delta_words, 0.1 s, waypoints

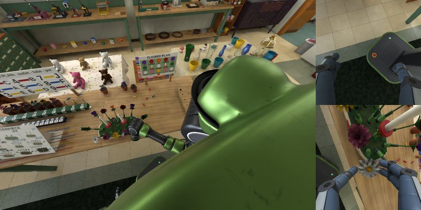R -182 818 268, -24 85 47, -1 -49 87, 48, tips 0 -33 145, 12 32 147, -12 33 147. L -257 1104 -149, 5 89 45, 98 3 -17, 126, tips 0 75 145, 12 -74 147, -12 -74 147. Base. Head -42 57. Camera 1811, 0 85 53, 100 0 0

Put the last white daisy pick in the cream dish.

R left 2 down 4 away 1 close 14t500505499i500496499m500495499 L left 1 tipaway 0 B500500500 E502500
